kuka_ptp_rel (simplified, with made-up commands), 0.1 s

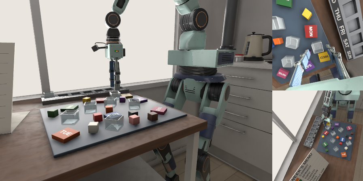R joints 17 35 -6 118 8 28 -9, 421 -164 84, -1 0 -100, -34 -94 0, 62. Torso joints 371. Base. Camera 868 475 235, -66 -72 -23, -74 68 0

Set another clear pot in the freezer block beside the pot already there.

PTP_REL {A1 0.07, A2 0.66, A3 0.11, A4 -0.26, A5 0.08, A6 -0.37, A7 -0.03}
